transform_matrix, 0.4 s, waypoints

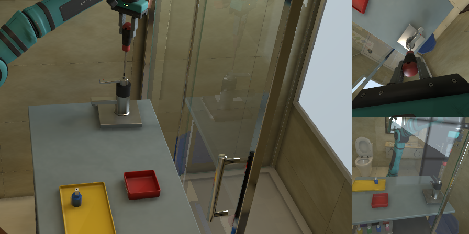R 606 422 1197, -1 0 -100, -89 45 1, 31. Base. Camera 644 -1308 2104, 7 81 -58, 99 -2 11
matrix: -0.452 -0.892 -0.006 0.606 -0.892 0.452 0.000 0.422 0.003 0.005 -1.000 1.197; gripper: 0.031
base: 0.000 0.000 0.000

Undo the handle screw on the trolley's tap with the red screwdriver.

matrix: -0.996 -0.084 -0.003 0.607 -0.084 0.996 -0.002 0.420 0.003 -0.001 -1.000 1.198; gripper: 0.021
